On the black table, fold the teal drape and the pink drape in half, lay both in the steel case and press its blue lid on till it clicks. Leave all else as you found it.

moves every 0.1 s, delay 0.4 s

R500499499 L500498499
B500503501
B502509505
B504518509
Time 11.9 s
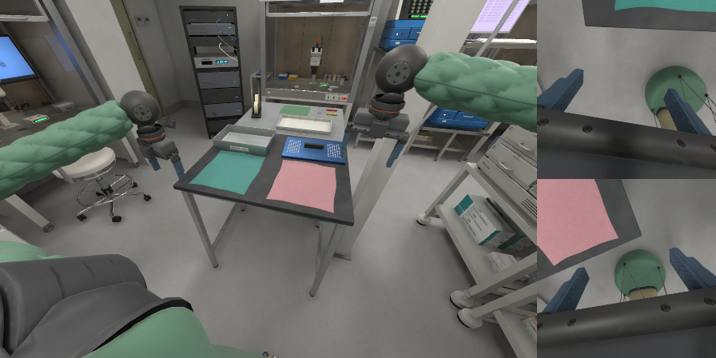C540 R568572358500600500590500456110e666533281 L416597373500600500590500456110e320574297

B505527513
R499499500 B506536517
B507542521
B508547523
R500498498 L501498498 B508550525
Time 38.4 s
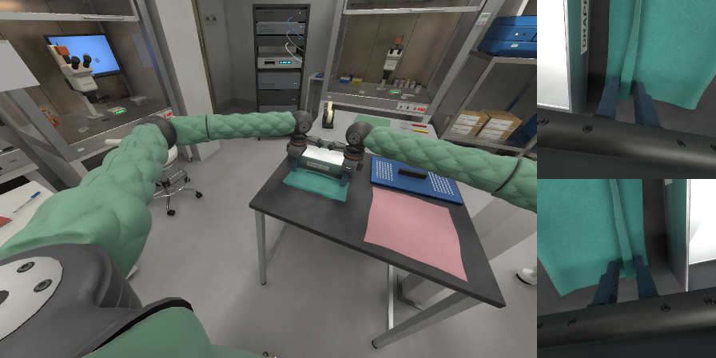C540 R577626392500600500547500588022e656563294 L530626417500600500453499412022e408566385

R504503507 L505502507
R504505506 L504505505
R503505503 L503506503
R502504501 L502504502
R501503500501500500500 L501503500
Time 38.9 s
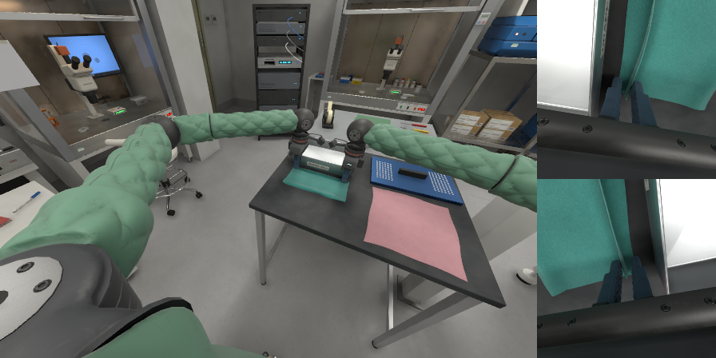C540 R579625397500600500547500588014e655563295 L533625421500600500453500412014e411566386

hold
hold
R501497500 L500497500
R502491499 L501491499
R504483493 L503482494
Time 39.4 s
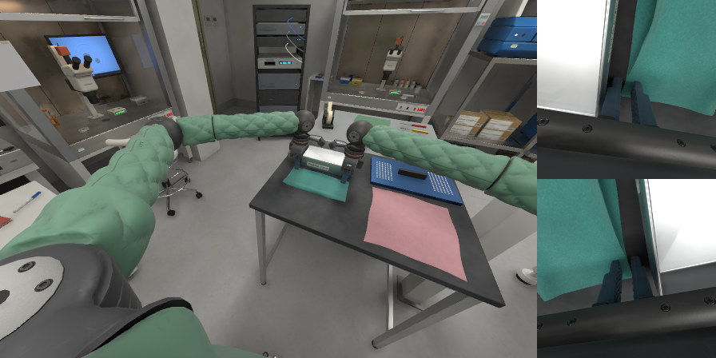C540 R580627399500600500547500588014e654564296 L534627423500600500453500412015e413567387

R506475485 L506475485e506492502
R511475475 L512475474e510493503
R516480466 L517479465e514494504
R520487459 L520486459
R523490454e526496465 L523490454
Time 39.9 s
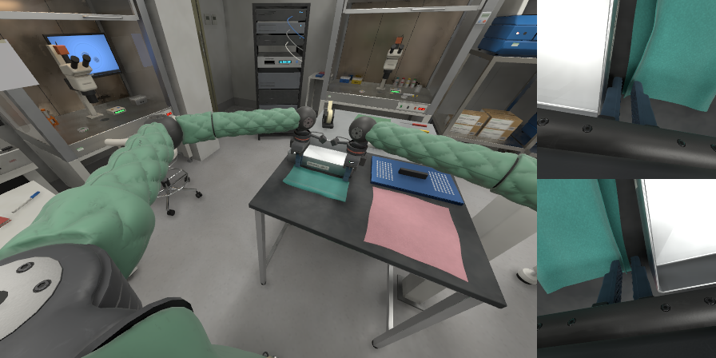C540 R581623396500600500547500588014e655562294 L534623421500600500453500412014e413566386

R523493452 L524493452
R523494451499500500504 L524493451499500500503
R523497452 L523496452
R523499452500500500507 L523499452500500500508e529505504
R523501451 L524502451e531504504
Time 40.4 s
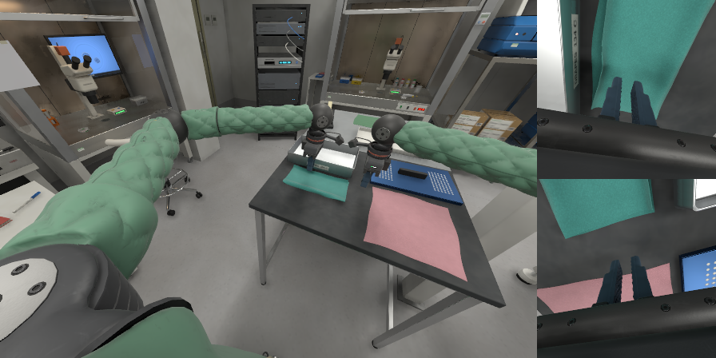C540 R591615376500600501547499588014e668558279 L545615401500600501453500412014e418562388

R523502452499500500505 L523503452500501500504e533507503
R523504452 L522503452e534509502
R522503453499500500504 L522502453499500499505e536506501
R522503453 L523503452
R522503452500500500504 L523503452500500500504
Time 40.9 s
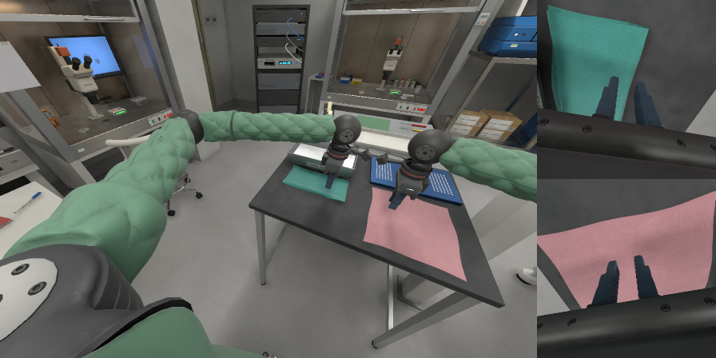C540 R602614353500600501547499588022e681558254 L556614377500600501453500412022e431563391

R522502452e508500447 L522503452
R521503454499500500505e506498449 L521503454500500500505
R519502458 L519503458
R516502465 L516502465
R511500475 L511500475e523504496
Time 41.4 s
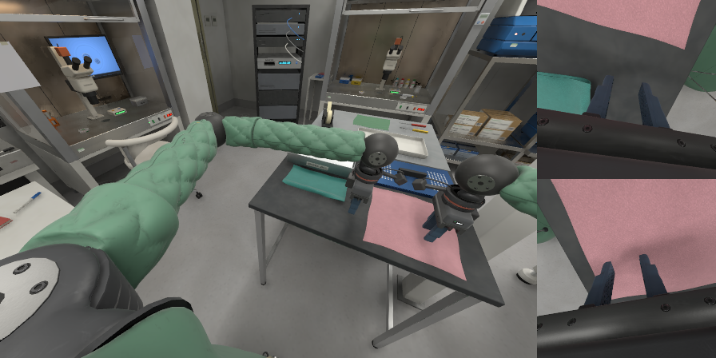C540 R616617324500600501547499588035e689559225 L570616349500600501452500412035e450565392

R506500484 L506501484e515502497
R502499493 L502500493
hold
L500498500
hold
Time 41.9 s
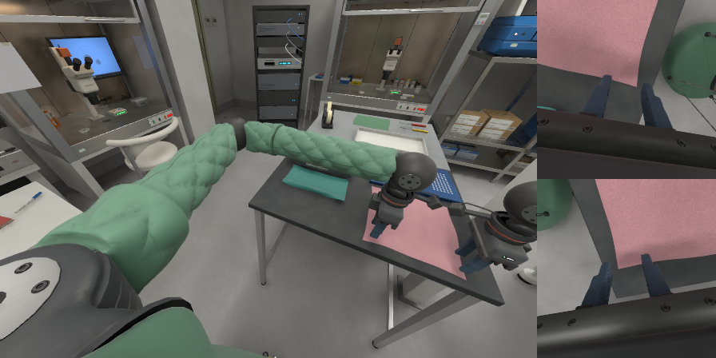C540 R624618307500600500547500588040e690557200 L579618331500600501452500412040e468568391

L499498499
hold
R498498500 L498499500
R497498501 L497499500
hold
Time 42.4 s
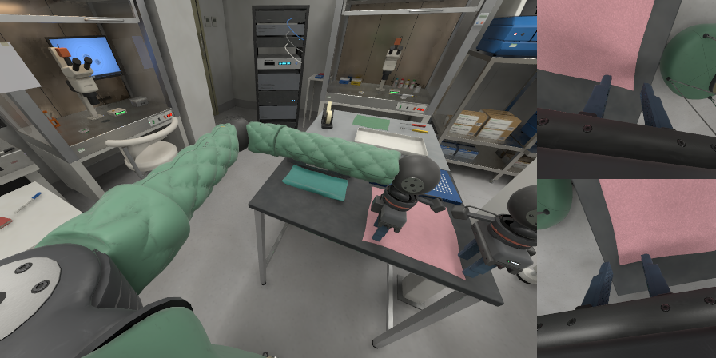C540 R625619305500600500547500588040e690557197 L580618329500600500452500412040e470568390

hold
R499499499 L499498500
hold
R499500500 L499501500
R499504501 L498505501
R499510501 L498510502
R499514501 L498514502
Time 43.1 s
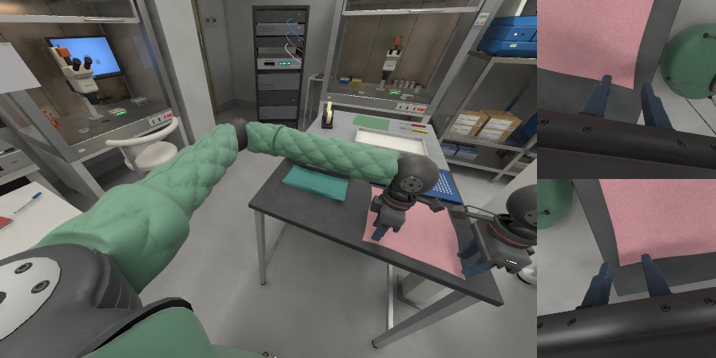C540 R625618305500600500547500588040e690557198 L579618330500600500452500412040e470568390

R500515501 L498515502
R499512501 L498513501
R498509500 L499509500
R499506499 L499506499
R499503499 L499503499
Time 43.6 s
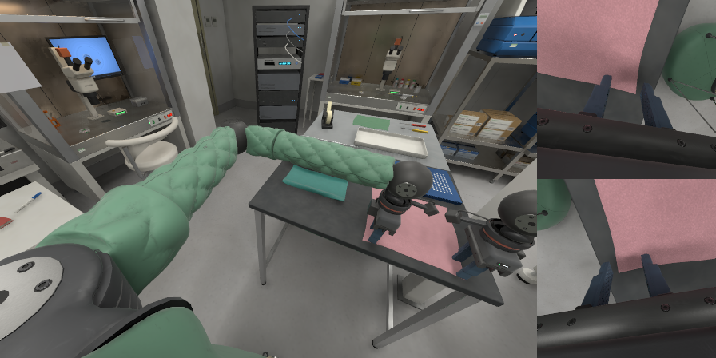C540 R625624306500600500547501588040e690559199 L579624330500600500452500412040e469571390

R499503499500500500500 L499503499499500500497
R499503499500500500490 L499503499499499500490
hold
L498503498499500500497
hold
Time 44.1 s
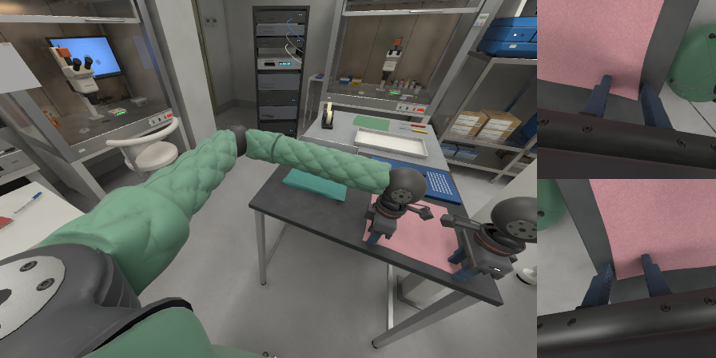C540 R625628306500600500547500588040e690561199 L579628331500600501452501412041e469573390

R498503498499500501490 L498503498499500501490
hold
R498503497498500501497
hold
R498503497498500501490 L498503497498501500490
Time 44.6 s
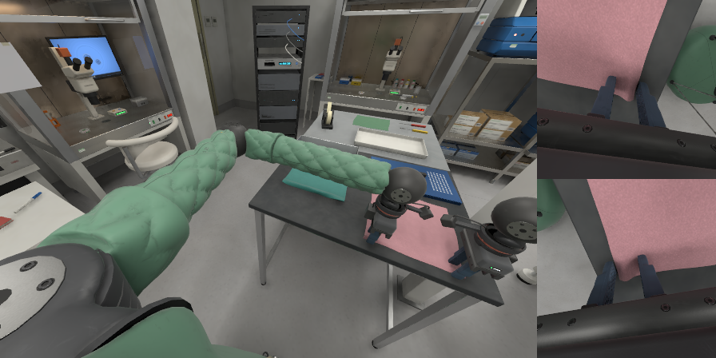C540 R626627307501600502547498588022e690561199 L580627331501600501453502412021e468573390

hold
L497503497499500501500
hold
R498503497499500501494 L497503497499500501495
R498503497499500500494 L497503497499500500495
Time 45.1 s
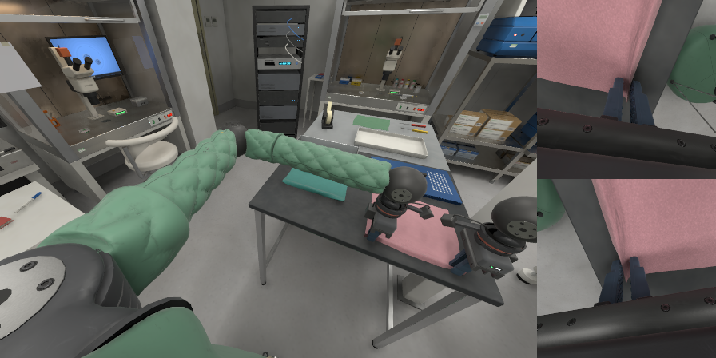C540 R626627307500600501547499588011e690561199 L580627331501600501453501412011e468573390

hold
L498503498
hold
hold
hold
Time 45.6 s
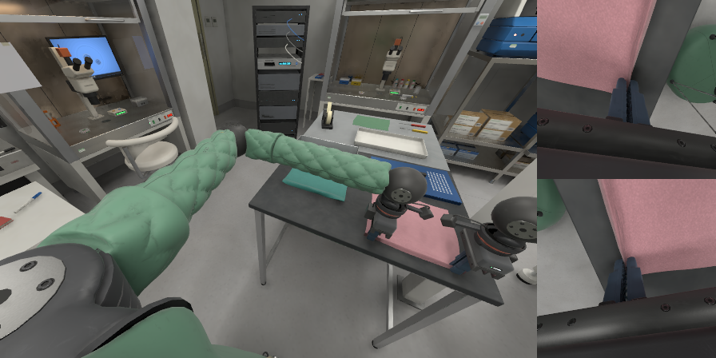C540 R626627307501600501547499588003e690561199 L579627331501600501453501412003e468573390

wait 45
R500498500 L499498500
R501492503 L501492503
R504482508 L504481509
R507472514 L506471514
R510468521 L510468521e505480501
R513468527 L513469527
R517473533e500492526 L517474533
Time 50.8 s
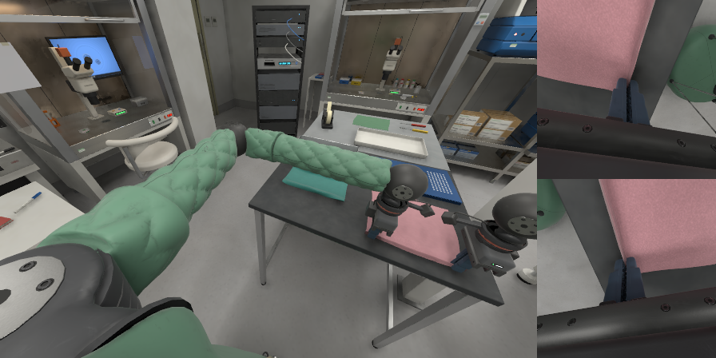C540 R626625307500600500547500588002e690560199 L580625332500600500453500412003e468573390

R519481537e499493530 L519481537
R521491541e498499533 L521490540500500500500
R521501541e497503534 L521500541
R520511538e497507530 L519511538
R518517536e496507531 L518518537
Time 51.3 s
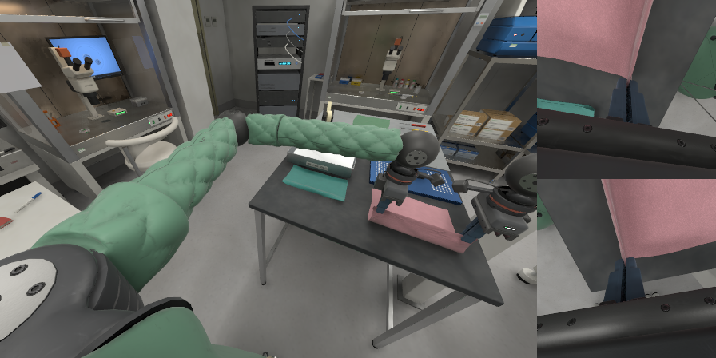C540 R633611320500600500547500588002e690556208 L586611345500600500453500412003e469563391

R516522531 L516523532
R515524528 L515524528
R512522523 L512522523
R509518519 L509520519
R506513512 L505513512
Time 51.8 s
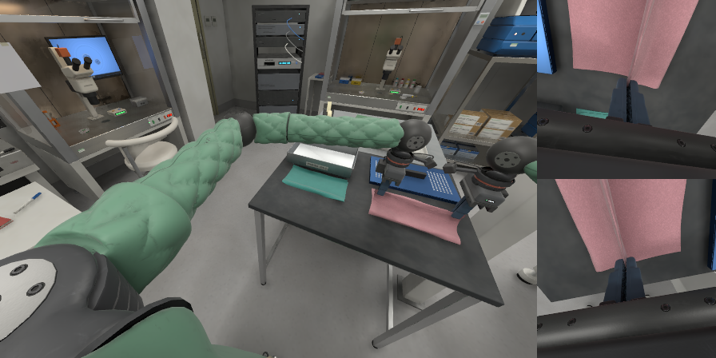C540 R644614341500600500547501588002e689556223 L598614366500600500453499412003e474563389

R502507507500500500507 L503507507500500500507
R501501503
R500498501501500500519 L500499501501500500519
R500497501 L500497501
R500497502 L500497502
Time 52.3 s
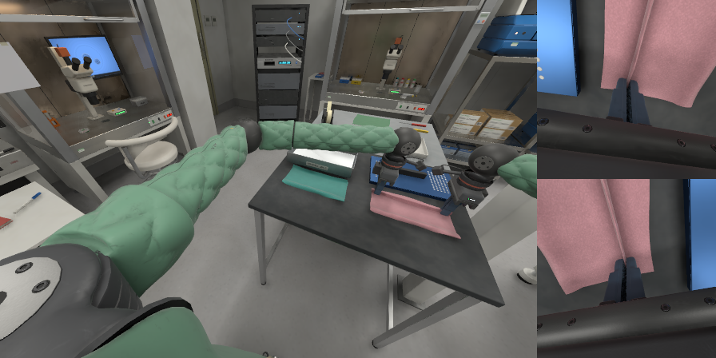C540 R650625353500600500547500588002e687561232 L604625378500600500453500412003e478569388

R501496505 L501496505
R503495508500500500496 L503496507500500499496
R504497509 L504497509
R504499509500500499492 L504499509500500500496e511501497
R503502508 L503502508e511502497
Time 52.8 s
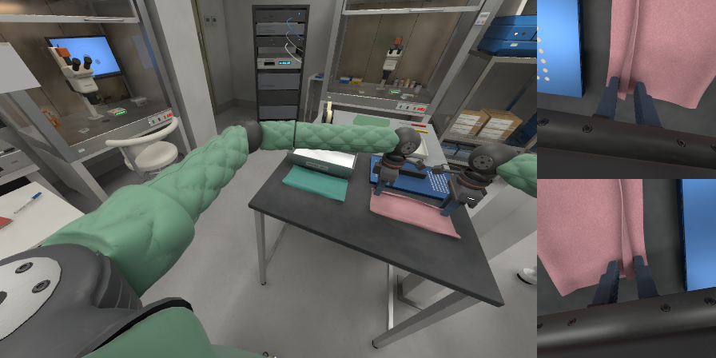C540 R651626355499600500547500588022e687561233 L605625380499600500453500412022e479569388

R502504506 L503504506e509505497
R501505504 L502506504e508507497
R501504502 L500505502
R500502501 L499502501
hold
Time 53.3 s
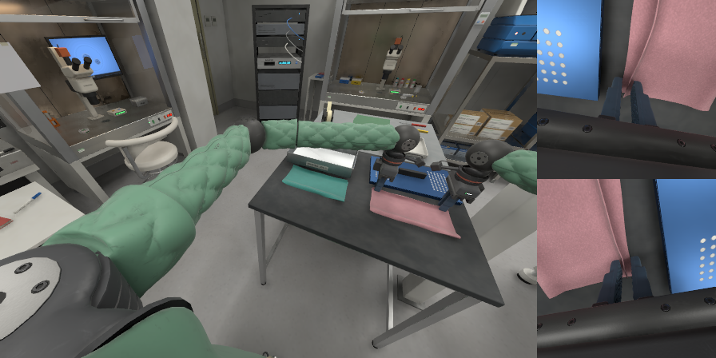C540 R654626359500600500547500588014e686561237 L607626384500600500453500412014e481568387

hold
R500498500500500500500 L499497500
R499492499e499498504 L499491500
R497483496e500494501 L497483496
R494476490e501494497 L494476490
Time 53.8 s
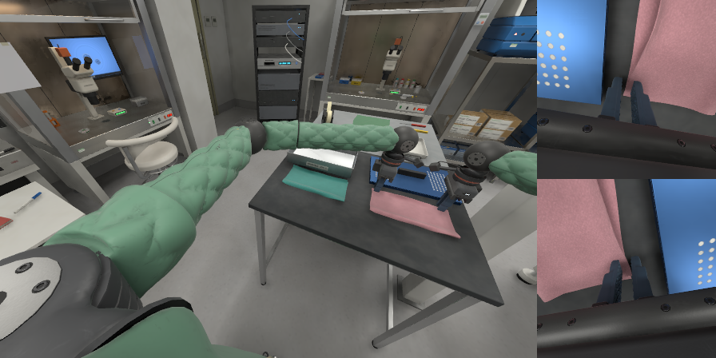C540 R655627361500600500547500588014e686562239 L609627386500600500453500412014e482569387

R489476481e502496492 L489476481
R484481473500500500512e503497487 L484481473500500500512
R480490466e504500481 L481490465
R478498461500500500526e504502478 L479498461499500500526
R480501464e504502478 L480502464
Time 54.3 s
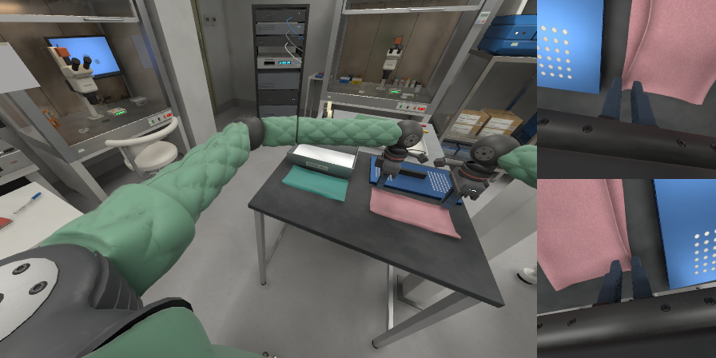C540 R653621357500600500547500588014e686560236 L607620383500600500453500412014e480566387

R482502469 L482503468
R486501478 L487502476
R491500486 L492500486
R496500493 L496501493
L498500498
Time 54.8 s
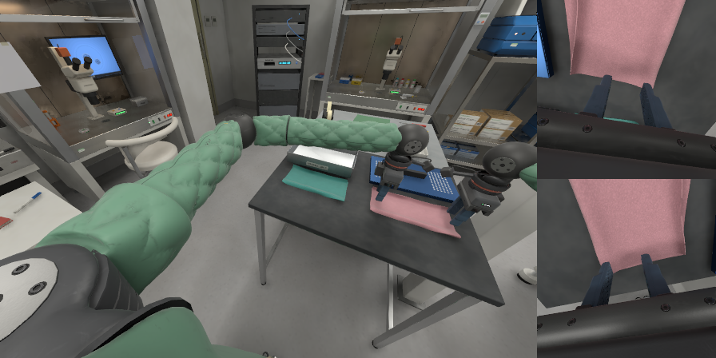C540 R643617339500600501547499588040e689557223 L597617364500600500453500412040e474564389

hold
hold
R500502500 L500502499e503501499
R502507500 L501507499500499500500
R505512499500499500500 L502512498
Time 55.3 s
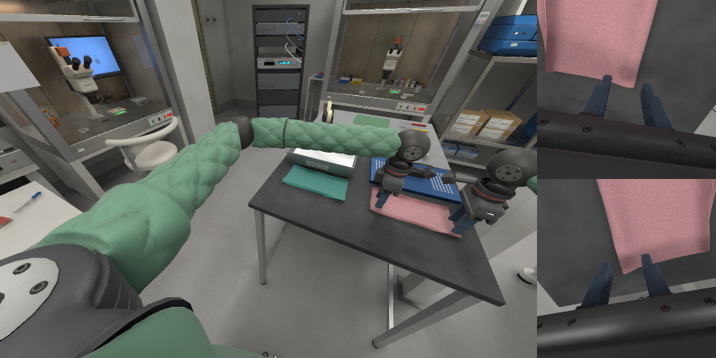C540 R640618334500600500547500588040e689557218 L595617359500600500453500412040e472566390

R505515499 L502516498500499500500
R503514499 L501514498
R500510499 L499511499
R499506499 L499507499
R499504500 L499504499
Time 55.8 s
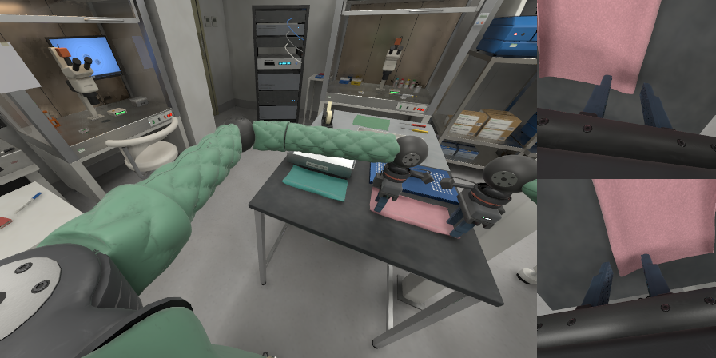C540 R642623334500600500546500589040e690559218 L595623359500600500454499411040e473568389

hold
L499502499500500500500
hold
R499502499499499500490 L499502499500500500490
hold
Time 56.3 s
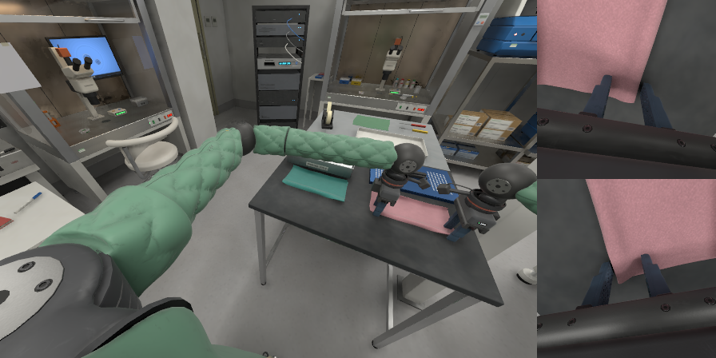C540 R643627334500600501546499589039e690561217 L596627359500600500454500411040e473571389

L499502499499500500500
hold
R498502499499500501490 L499502499499500500490
hold
hold
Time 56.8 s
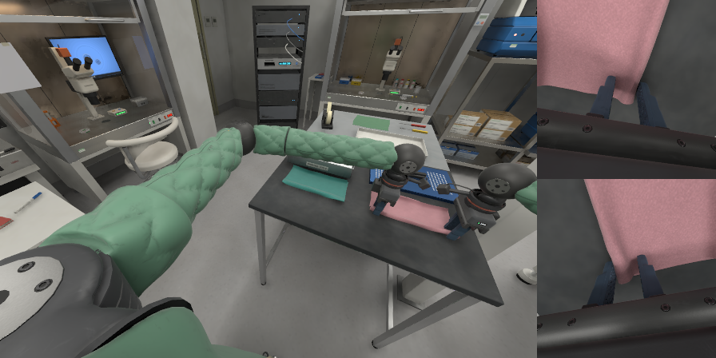C540 R643627335501600501545499589029e690561218 L596627359500600501454501411030e474571389

hold
R498502499500500500490 L498502499499500500490
L498502499499500500490
R499502499 L499502500500500500497
hold
R499502499499500501494 L499502500500500500494
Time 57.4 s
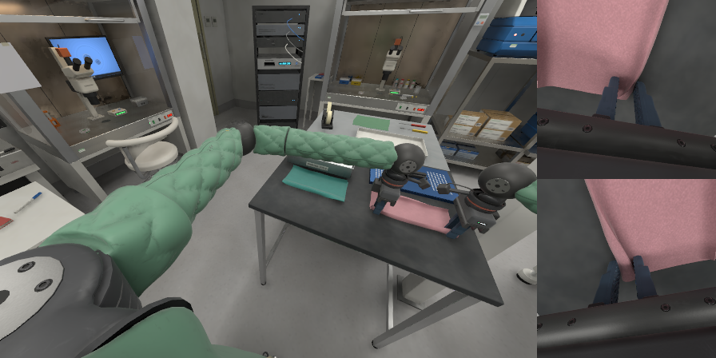C540 R643627335500600501545499589013e690561218 L596627359500600500454500411014e474571389

R499502499499500501494 L499502500500500500494
R499502499499500500495
R499502499500500500495
R500502500500500500495
hold
hold
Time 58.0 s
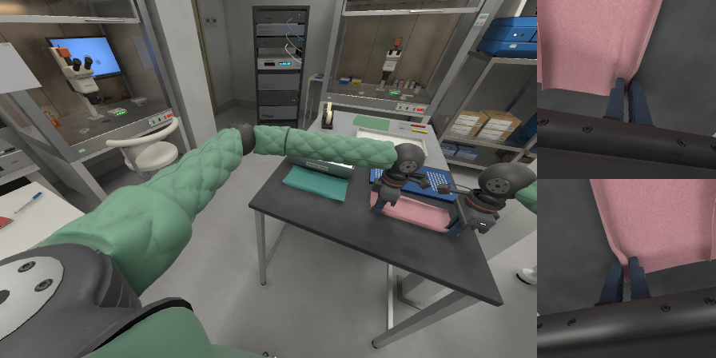C540 R643627335500600501545500589010e690561218 L596627358501600500454500411007e474571389

hold
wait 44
R500498501 L498499502
R501492502 L499493504
R502481505 L500482506
R502470507 L501471508500500500495
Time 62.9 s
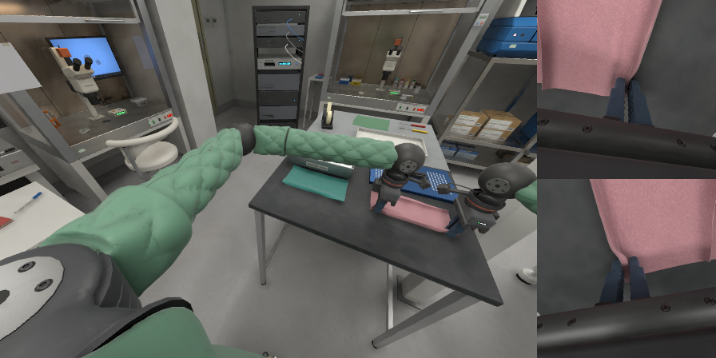C540 R643627335500600500545500589009e690561218 L596627358501600500454500411007e474572389

R502462511 L503462511e508481500
R503457516 L504458516e509476500
R504456521e497486525 L504456521
R505456525e495485528 L504457525
R503458527 L503459527
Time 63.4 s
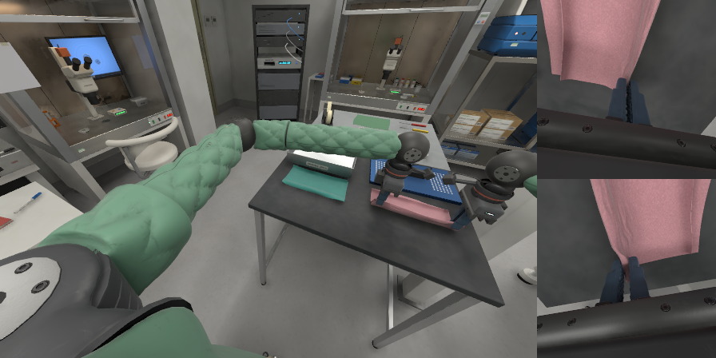C540 R644618337500600500545500589009e689559218 L597618361500600500454500411003e473568389

R501461528 L501460528
R496464532500501499500 L496463532501500500500
R490469534e489487540 L490470535501501500500
R483476537500501500500 L483476538
R479480540 L478481540500501500500
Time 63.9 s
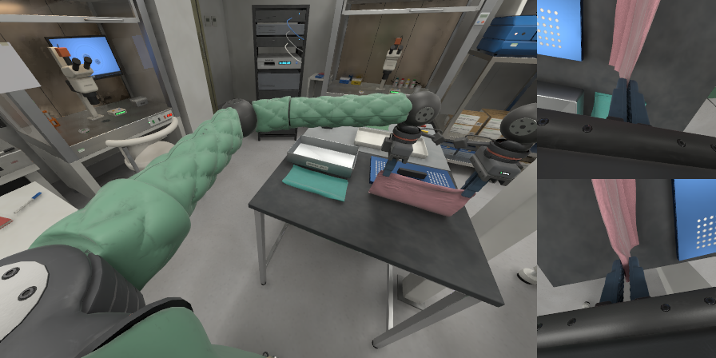C540 R647598348499600500545500589009e688551229 L599598373500600499454500411003e474555389

R476485542501501500500 L476485542e485494502
R475488542501501499500e479495549 L476488542
R475491541e477494548 L476491543501501500500
R475492542 L475494543
R474497543 L474498544
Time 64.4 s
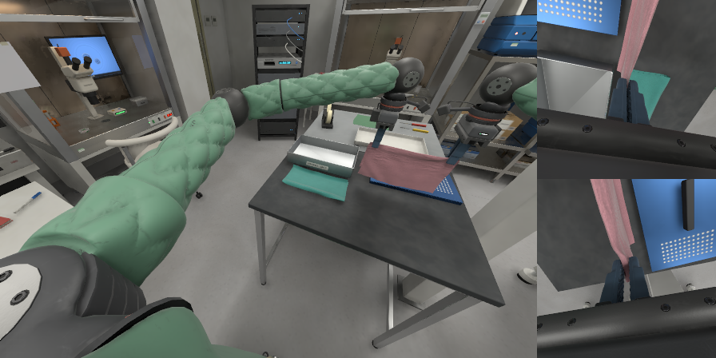C540 R639581371499600500547501588009e682543250 L592582395500600499453500412003e468547390

R475498543 L475498544
R475499544e467500548 L475499544
R474498543e465501547 L475499543
R475498541e464502544 L475498541
R477500538e463503543 L477499539
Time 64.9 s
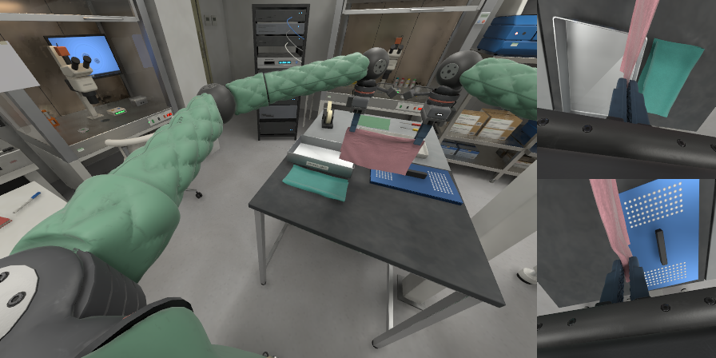C540 R626579394500600500547500588009e670540273 L580579419500600500452500412003e458545391

R479500535e464504538 L480501536
R481501533e463504537 L481501533
R483502531e463505534 L482502531
R483502529e462505533 L483502530
R483503529e459507534 L483502530
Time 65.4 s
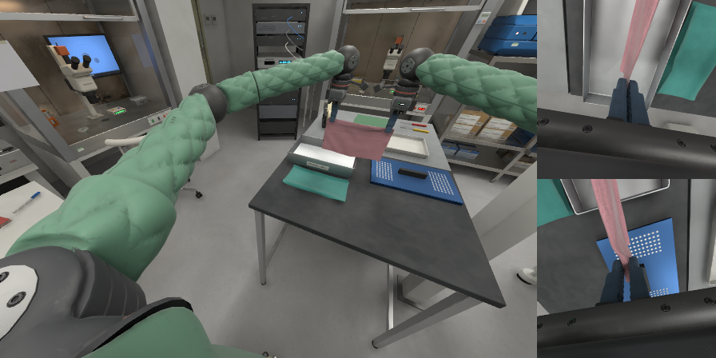C540 R613579417500600499547500588009e653539295 L567579442500600500452500412003e452545391

R484503529e457506532 L484502529
R485502526 L485502526
R487501521 L488501522
R492500514 L492500515
R496499508 L495499509
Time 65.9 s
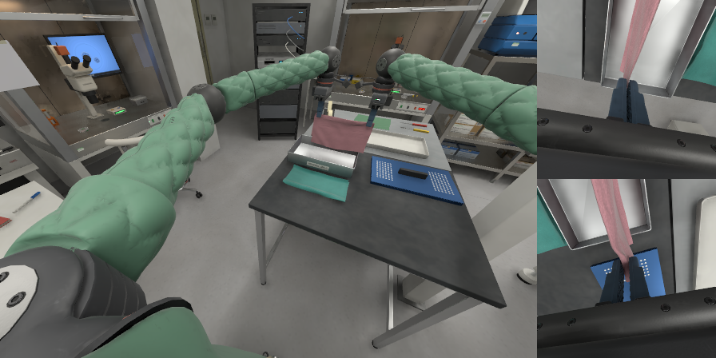C540 R604581434500600500547500588009e636539310 L557581460500600500452500412003e451545391

R498499503
hold
hold
hold
hold
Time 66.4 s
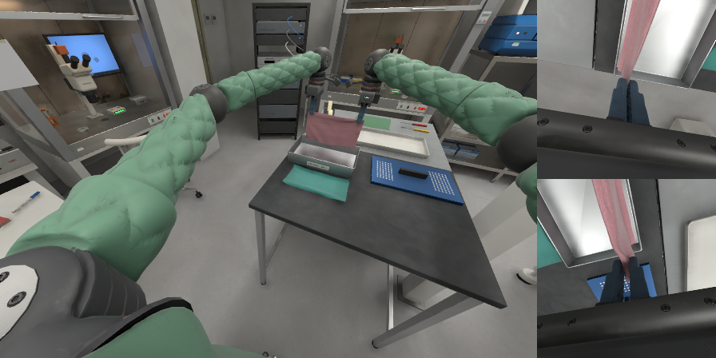C540 R599582444500600500547500588009e623539318 L552583469500600500452500412003e453545390

hold
R501498497 L502498498
hold
hold
R501499498
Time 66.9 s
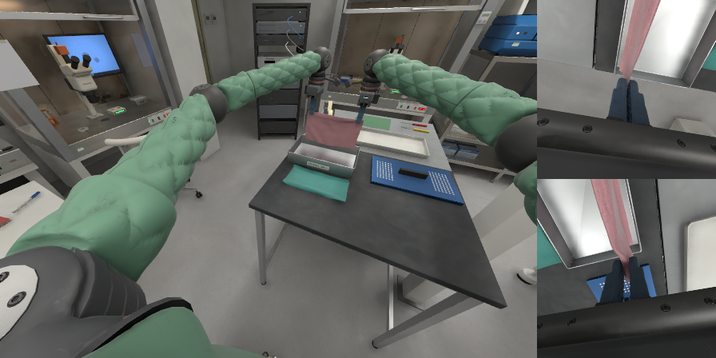C540 R599582444500600500547500588009e623539319 L552583469500600500452500412003e453545391

L500499498
hold
hold
hold
hold
